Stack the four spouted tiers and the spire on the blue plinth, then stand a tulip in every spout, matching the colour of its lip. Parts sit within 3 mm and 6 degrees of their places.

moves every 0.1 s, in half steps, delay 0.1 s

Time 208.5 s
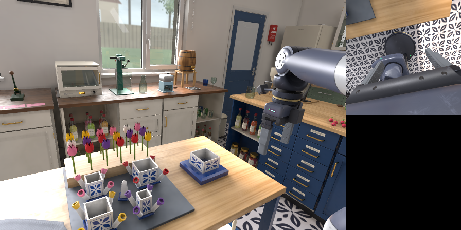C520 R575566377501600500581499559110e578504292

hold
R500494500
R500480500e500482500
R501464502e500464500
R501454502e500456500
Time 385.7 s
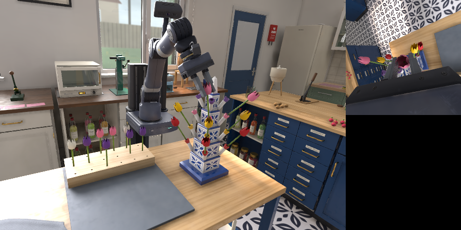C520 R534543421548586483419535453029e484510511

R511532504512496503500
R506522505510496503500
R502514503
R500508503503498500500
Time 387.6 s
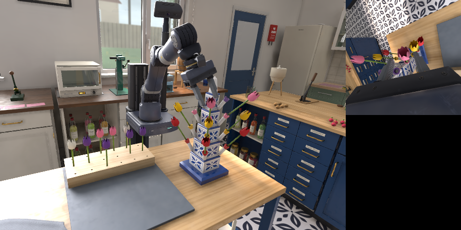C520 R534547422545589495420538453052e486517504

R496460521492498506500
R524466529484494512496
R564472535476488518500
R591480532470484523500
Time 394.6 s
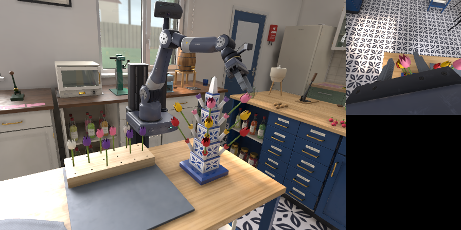C520 R576540445533570437433470432052e496497541

R438498567518514494500
R416510575522518493500
R401516572527522492500
R391522562527522492493
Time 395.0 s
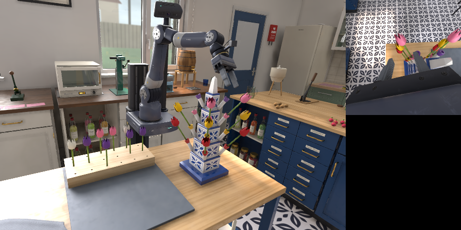C520 R561541459530577444424483437052e485492551

R387530542525522494500
R380534527526524495500
R381536514525524496500
R379540506523526498500
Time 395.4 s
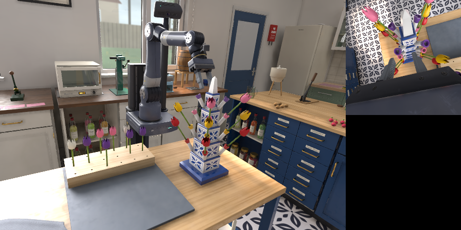C520 R536547468525585455414498449045e473489562

R382540499523526498500
R383542498523524498500
R384544495522524499500
R382548493521526502500
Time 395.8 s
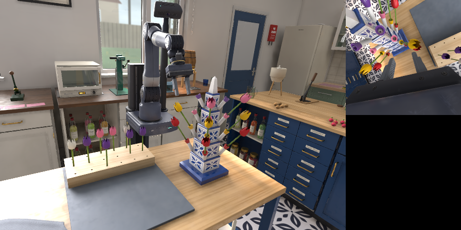C520 R511556468520592466406508466045e469488566

R385548494521528502500
R386548491520528503500
R384550489521528504500
R384550489519528506500
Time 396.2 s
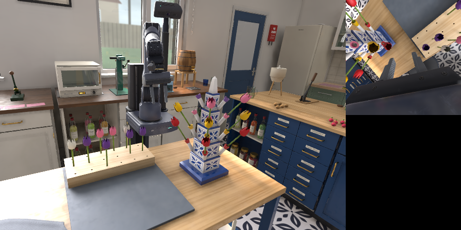C520 R486567466514596477401511488045e469489563

R386548488518528504500
R386548488518528507500
R385548486518528507500
R388548487518528507500
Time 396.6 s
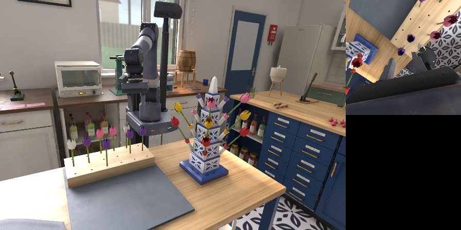C520 R461577464507599489401508510045e466490552

R396550488516526508500
R408548491512522509500
R435544494508516507500
R462536496506508505500
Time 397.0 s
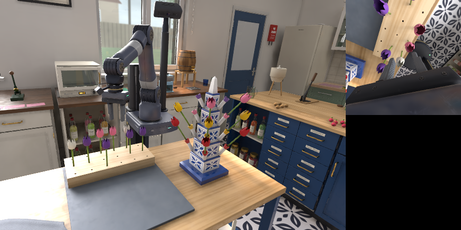C520 R440588462502600498404502529045e460494539

R486518498502504503500
R497504500
hold
R500500500
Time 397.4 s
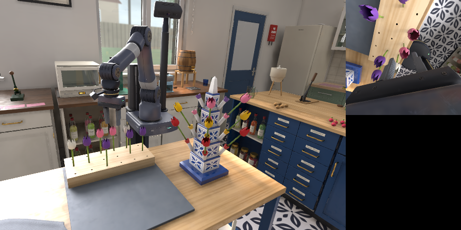C520 R437592461500600500405500531045e458496535

hold
hold
hold
R503500500
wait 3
R496514501
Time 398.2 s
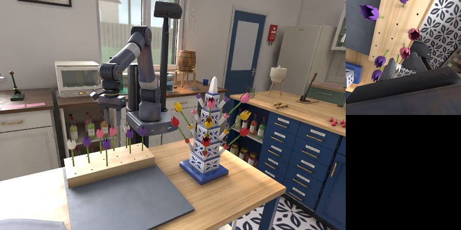C520 R437592461500600500405500531045e458496534

R493530500
R494544499
R498552501
R501546502
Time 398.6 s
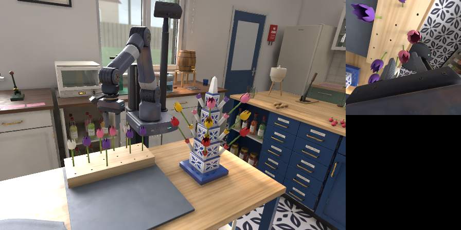C520 R436598461500600500405500531045e457497532

R500530500
R501516502
hold
hold
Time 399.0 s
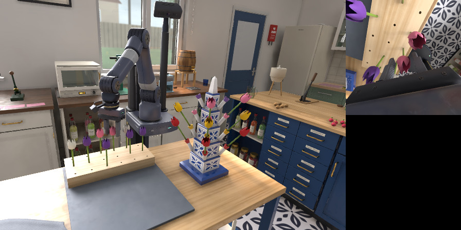C520 R436605461500600500405500531045e456499528

R498498501500500500482
hold
hold
hold
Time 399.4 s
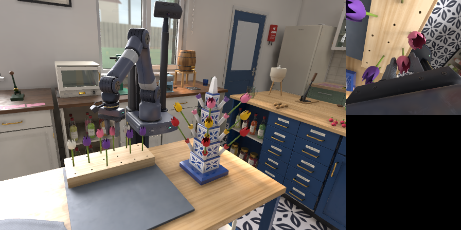C520 R436605461500600500405500531032e456499528

hold
hold
R500478500
R500452500
R504424502498500501500
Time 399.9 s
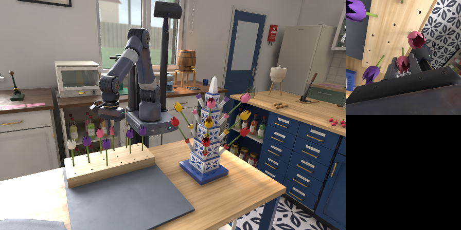C520 R436604461500600500405500531029e456498529

R508402504497498502500
R522390506492498509500
R539392508486500515500
R557396512484498519500
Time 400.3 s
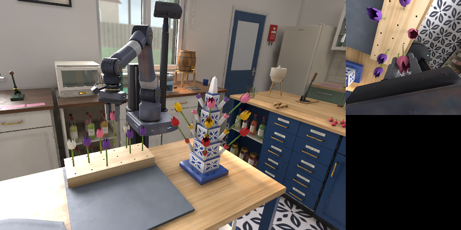C520 R438584461497600497405498531029e460493540

R569406516482498519500
R580420520484498515500
R592430523486498511500
R602446526488498507500
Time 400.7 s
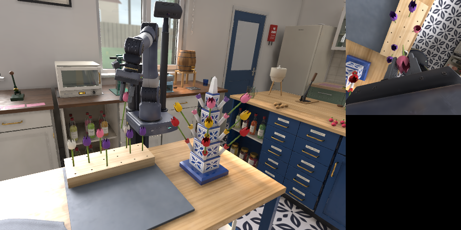C520 R453563465484597483405489530029e467489558

R608458527487496502500
R612468526489496498500
R615474526490496497500
R619478526492496496500
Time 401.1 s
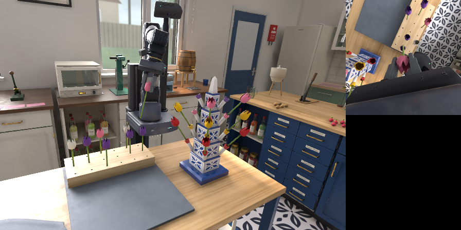C520 R476553471481594473405489530029e468488568

R616480525492496496500
R620480523489496496500
R620480523489496496500
R620476523489496496500
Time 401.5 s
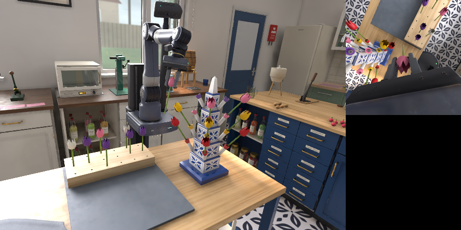C520 R503548476483592465404493528029e468488569

R618474521490496497500
R618472521489496498500
R617472520486496498500
R609474518488496497500
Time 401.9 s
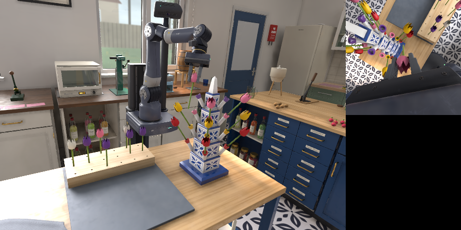C520 R529542482485589457403497526029e474489563

R594480515489498498500
R565492504492498499500
R539504496
R515504496
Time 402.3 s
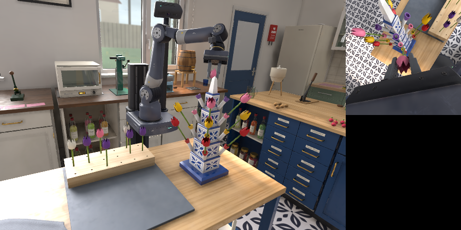C520 R549538485487585449403499524029e484490559

R502500499499500498500
R497498500
R497500500
hold
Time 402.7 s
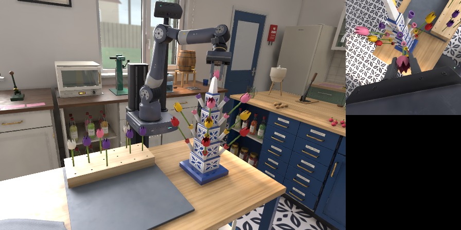C520 R551538484488585449403500524029e486491558

hold
R496498501
R494498499
hold
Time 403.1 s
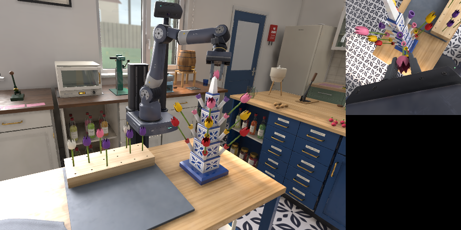C520 R551538484488585449403500524029e485491558

hold
hold
R495506496498500501500
R494516492498500504500
R494522489
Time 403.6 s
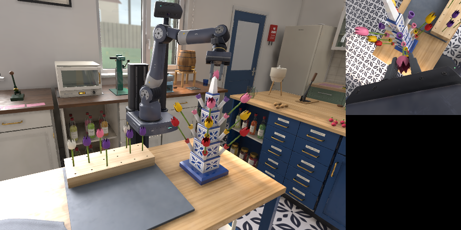C520 R551539484487585448403500524029e485491558

R495524486
R492526483
R493530480
R494530482
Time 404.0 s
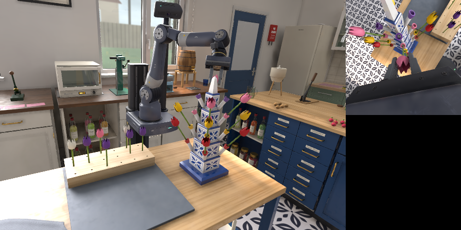C520 R550544481486584448403499524029e486491557

R494526485
R494518489
R496512491
hold
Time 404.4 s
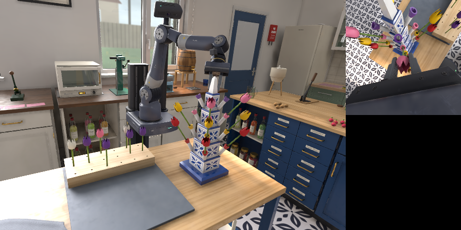C520 R549550477486584448403499524029e487491555

hold
hold
hold
R498498501499502498523
hold
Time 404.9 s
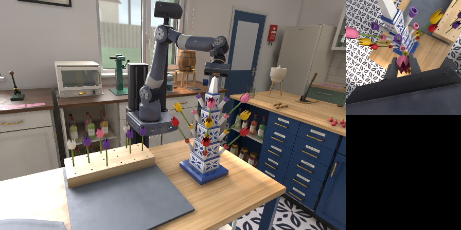C520 R549551477486584448403499524029e487492555

R497500500500500500500
hold
hold
hold
